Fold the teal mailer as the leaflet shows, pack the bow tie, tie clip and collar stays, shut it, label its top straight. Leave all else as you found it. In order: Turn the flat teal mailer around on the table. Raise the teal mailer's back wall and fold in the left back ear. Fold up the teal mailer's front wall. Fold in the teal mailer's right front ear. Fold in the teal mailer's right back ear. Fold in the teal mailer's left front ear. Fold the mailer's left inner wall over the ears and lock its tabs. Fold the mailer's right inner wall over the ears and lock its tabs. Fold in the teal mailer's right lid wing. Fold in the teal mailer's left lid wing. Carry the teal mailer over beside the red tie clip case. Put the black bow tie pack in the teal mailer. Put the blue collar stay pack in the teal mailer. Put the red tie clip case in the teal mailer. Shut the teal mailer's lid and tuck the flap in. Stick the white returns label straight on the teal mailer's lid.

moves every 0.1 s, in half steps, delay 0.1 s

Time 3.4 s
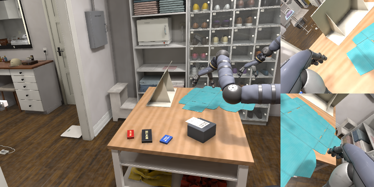C520 R705625646500600500416500554096t515488623i521606624m504606625r487607622l472604602e772523599 L599610574500600500584500446096t515512623i521394624m504394625r487393622l472396602e608592486

hold
B500500502
B500500507
B500500515
B500500523
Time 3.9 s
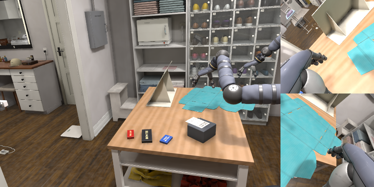C520 R704625646500600500415500552096t515488623i521606624m504606625r487607622l472604602e772523599 L598610572500600500585500448096t515512623i521394624m504394625r487393622l472396602e608592485

L498500498 B500500529
R496498498 B500500536
L498500498 B500500542
B500500549
